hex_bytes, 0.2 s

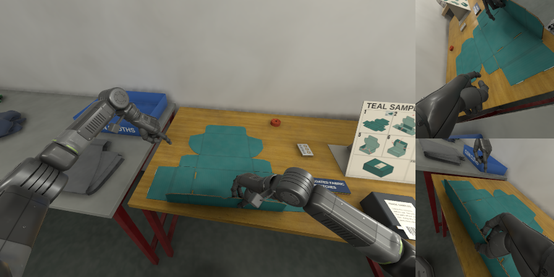R 100 541 297, -22 97 -8, -48 -3 88, 0, tips 21 30 126, 24 47 120, 5 36 106, -13 104 122, -28 101 104. L -244 482 528, -20 97 16, -98 -19 -11, 0, tips 32 -82 91, 25 -128 111, 5 -34 99, -10 -33 100, -23 -35 95. Base. Head 7 38. Camera 586, 0 66 75, 100 1 0

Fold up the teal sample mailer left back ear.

800800800800800800FF3800800800800800800800800800800800800800800800800800800800800800FFF8378017EC8087B17AF80C83179680E83979F81D83E7BA800800800800800
